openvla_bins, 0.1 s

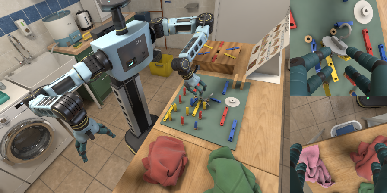R -188 186 623, 19 71 68, 71 -58 40, 112, tips 19 -66 131, 19 66 131, -19 66 131, -19 -66 131. L 306 -28 900, 60 59 54, 54 19 -82, 23, tips 19 19 131, 19 -20 131, -19 -18 131, -19 19 131. Base. Camera 776, -19 -71 -68

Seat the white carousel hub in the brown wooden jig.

128 128 128 128 128 128 255 128 128 128 128 128 128 128 128 128 128 128 128 129 129 126 110 112 109 52 128 128 128 128 128 128 128 128 128 128 128 128 128 128 128
